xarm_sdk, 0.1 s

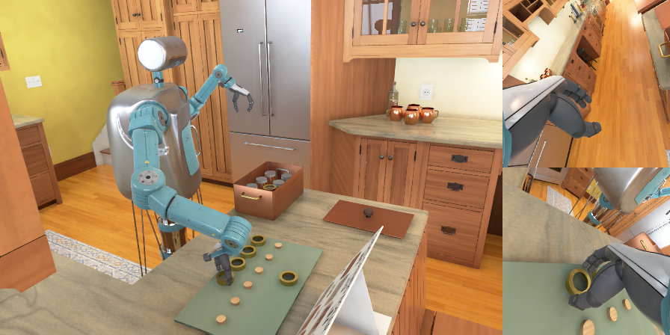R 282 -518 33, 0 0 -100, -36 93 0, 63, tips 15 8 124, 24 86 125, 6 86 125. L 326 474 323, 0 0 -100, -99 -15 0, 44, tips 15 -18 124, 24 -76 125, 6 -76 126. Base. Camera 408 -1462 735, -3 93 -36, 100 1 -5
right.set_servo_cartesian([282.3, -517.9, 33.3, 179.8, 0.1, -158.7])
right.set_gripper_position(560)
right.move_thumb(14.6, 7.9, 124.3)
right.move_index(23.6, 86.1, 125.4)
right.move_middle(6.1, 86.3, 125.2)
left.set_servo_cartesian([326.1, 474.0, 322.5, 180.0, 0.0, -81.5])
left.set_gripper_position(386)
left.move_thumb(15.2, -17.6, 124.2)
left.move_index(24.3, -76.3, 125.5)
left.move_middle(6.0, -76.1, 125.5)
base.move(0.0, 0.0, 0.0)

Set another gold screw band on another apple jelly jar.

right.set_servo_cartesian([282.3, -518.0, 24.3, 179.9, 0.1, -158.6])
right.set_gripper_position(562)
right.move_thumb(14.7, 7.7, 124.2)
right.move_index(23.4, 85.9, 125.4)
right.move_middle(6.1, 86.5, 125.2)
left.set_servo_cartesian([326.0, 474.0, 322.5, 180.0, 0.0, -81.7])
left.set_gripper_position(388)
left.move_thumb(15.3, -17.3, 124.2)
left.move_index(24.2, -76.4, 125.4)
base.move(-0.1, 0.1, 0.0)
